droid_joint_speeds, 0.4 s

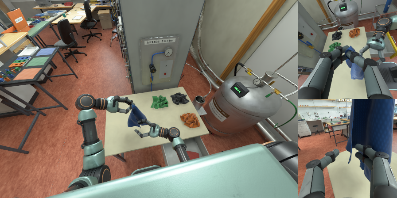R joints -19 -6 96 80 -60 -10, 408 -3 1031, 48 86 -17, 87 -49 0, 39, tips 0 -29 146, 12 27 147, -12 28 146. L joints 11 -8 112 48 -103 13, 477 14 1192, 14 -82 -55, -97 0 -26, 0, tips 0 5 145, 12 -2 146, -12 -2 148. Torso joints 935. Base. Head -12 52. Camera 127 -15 1689, 60 -13 -79, -21 -98 0

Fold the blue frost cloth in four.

[0.00, 0.00, 0.00, 0.00, 0.00, 0.00, 0.68, 0.000, 0.000, 0.000, 0.000, 0.000, 0.000, 0.000, 0.000, 0.000, 0.00, 0.00, -0.01, 0.00, 0.00, 0.00, 1.00, 0.000, 0.000, 0.000, 0.000, 0.000, 0.000, 0.000, 0.000, 0.000, 0.000, 0.000, 0.000, 0.000, 0.00, 0.00]
